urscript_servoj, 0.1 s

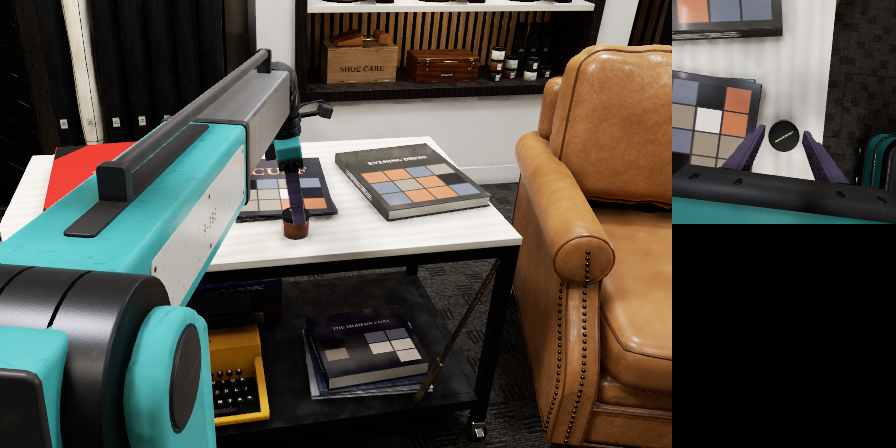R joints -73 84 368 -8 -82 78, 343 842 666, 14 -1 -99, -6 -100 0, 68. Torso joints 508. Camera 152 -311 1282, 20 85 -48, 98 -21 3
servoj([-1.2774, 1.4621, 0.368, -0.1409, -1.4340, 1.3570])
rq_move(119)
set_torso([0.508])

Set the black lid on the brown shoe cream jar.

servoj([-1.2712, 1.4717, 0.361, -0.1288, -1.4079, 1.0886])
rq_move(190)
